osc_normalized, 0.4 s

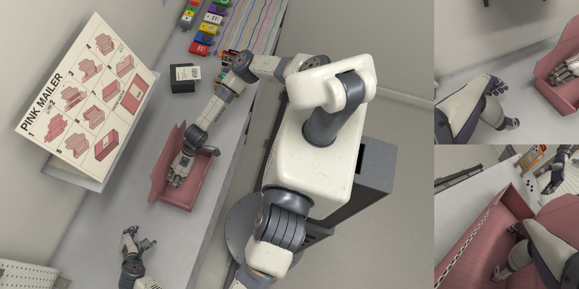R 445 -1 776, 21 -1 -98, 5 100 0, 96, tips 15 -13 123, 20 102 125, 4 107 125, -13 107 122, -27 105 102. L 467 299 879, -22 -51 -84, -96 26 9, 71, tips 15 -4 124, 21 -90 125, 4 -89 125, -13 -90 122, -28 -92 108. Base. Camera 164 412 2122, 13 -40 -91, -94 -33 1

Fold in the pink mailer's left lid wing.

[0.000, 0.000, 0.000, 0.000, 0.000, 0.000, -0.81, 0.000, 0.000, 0.000, 0.009, 0.002, 0.003, 0.000, 0.000, 0.000, 0.000, 0.000, 0.000, -0.006, 0.015, -0.012, 0.062, -0.075, 0.132, -0.208, -0.028, -0.064, -0.48, 0.000, 0.000, 0.000, 0.000, 0.000, 0.000, 0.000, 0.000, 0.000, 0.000, 0.000, 0.000, 0.000, 0.000, 0.000, 0.000, 0.000, 0.000]
